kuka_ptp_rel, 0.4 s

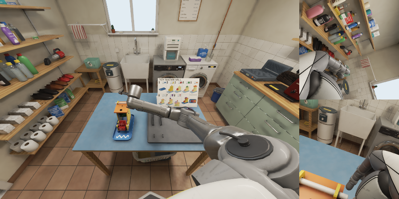R joints 42 31 -44 97 17 -81 89, 739 -150 1031, 15 28 -95, 87 -49 0, 14, tips 15 29 135, 17 73 136, 7 46 79, -11 44 71. L joints 36 135 -53 135 -55 -30 -81, 508 353 1468, 69 -71 16, -72 -64 26, 104, tips 9 10 133, 25 -112 135, 6 -113 135, -11 -113 131. Torso joints 871. Base. Head -26 41. Camera 131 -35 1578, 68 -33 -65, -43 -90 0

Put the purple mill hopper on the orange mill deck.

R: PTP_REL {A1 -4.21, A2 7.13, A3 4.39, A4 8.78, A5 3.34, A6 -1.25, A7 -3.60}
R: GRIP(37.8)
R: SET_thumb({thumb_x -3.1, thumb_y -13.6, thumb_z 0.0})
R: SET_index({index_x -0.9, index_y 13.9, index_z 0.0})
R: SET_middle({middle_x 0.1, middle_y 1.0, middle_z 0.9})
L: PTP_REL {A1 -0.03, A2 0.05, A3 0.06, A4 0.06, A5 0.09, A6 -0.03, A7 -0.06}
